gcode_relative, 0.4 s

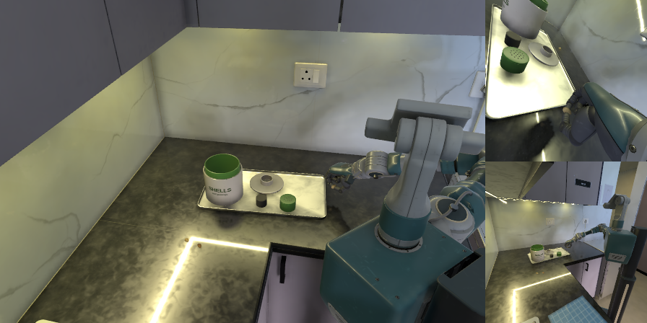R 522 -343 42, 18 2 -98, 98 12 18, 0, tips 17 37 105, 19 52 107, 7 44 65, -10 41 58, -21 40 53. Base. Camera -206 459 884, 71 -41 -56, -52 -85 -3

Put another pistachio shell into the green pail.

G91 G1 X46.7 Y65.8 Z51.1 A-0.4 B2.3 C-0.8 S0.0
M100 (little) -0.4 0.9 -0.7
